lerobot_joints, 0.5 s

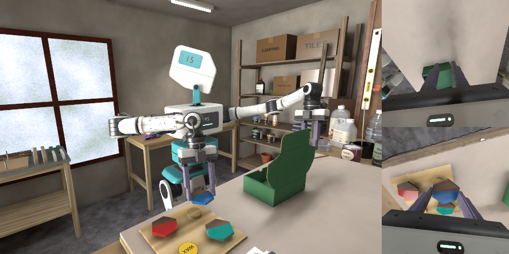R joints 109 57 -99 100 91 -89 61, 510 -316 117, 20 -6 -98, 31 95 1, 77. L joints 102 31 -77 57 96 -99 -63, 609 221 203, 13 -21 -97, 99 -2 14, 38. Torso joints 355. Base. Camera 1022 -702 502, -80 55 -22, 57 82 -3
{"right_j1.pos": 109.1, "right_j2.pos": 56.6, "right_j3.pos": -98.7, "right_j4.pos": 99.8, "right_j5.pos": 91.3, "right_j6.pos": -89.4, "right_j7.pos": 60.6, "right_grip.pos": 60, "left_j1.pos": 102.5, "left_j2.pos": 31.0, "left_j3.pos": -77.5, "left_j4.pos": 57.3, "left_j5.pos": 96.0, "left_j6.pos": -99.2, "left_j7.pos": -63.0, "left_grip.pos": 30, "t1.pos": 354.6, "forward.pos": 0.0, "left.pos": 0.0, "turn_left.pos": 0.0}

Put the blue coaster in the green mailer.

{"right_j1.pos": 109.6, "right_j2.pos": 37.4, "right_j3.pos": -96.8, "right_j4.pos": 90.8, "right_j5.pos": 93.7, "right_j6.pos": -92.0, "right_j7.pos": 76.7, "right_grip.pos": 52, "left_j1.pos": 102.4, "left_j2.pos": 31.1, "left_j3.pos": -77.5, "left_j4.pos": 57.5, "left_j5.pos": 96.0, "left_j6.pos": -99.1, "left_j7.pos": -63.0, "left_grip.pos": 30, "t1.pos": 355.5, "forward.pos": 0.0, "left.pos": 0.0, "turn_left.pos": 0.0}
